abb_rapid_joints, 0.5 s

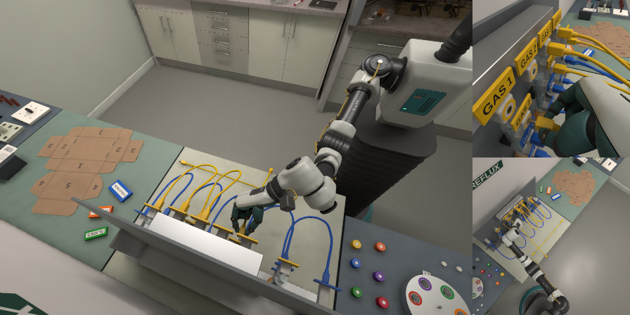R joints 67 11 58 -26 -84 86, 704 -439 1094, 57 1 -82, 2 -100 0, 3, tips 16 35 124, 18 60 126, 7 45 62, -10 43 55, -22 42 51. Torso joints 313. Base. Camera 860 -373 1679, -52 -24 -82, -37 93 -4
MoveAbsJ [67.2,11.4,57.7,-26.3,-83.6,85.9], vmax, fine, tool0;
g_MoveTo 2.6;
Set_thumb [16.5,35.2,123.7];
Set_index [18.1,60.2,125.5];
Set_middle [7.0,45.4,62.1];
Set_ring [-10.4,43.4,55.4];
Set_little [-21.8,41.8,50.9];
Set_torso [313.4];
Set_base [0.0,0.0,0.0];

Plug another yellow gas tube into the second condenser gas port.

MoveAbsJ [65.3,11.1,61.2,-28.0,-86.0,87.4], vmax, fine, tool0;
g_MoveTo 0.0;
Set_thumb [19.7,55.5,116.6];
Set_index [19.6,38.0,116.3];
Set_middle [6.9,45.0,62.6];
Set_ring [-10.2,43.4,55.3];
Set_little [-21.3,41.5,51.2];
Set_base [0.1,-0.1,0.0];
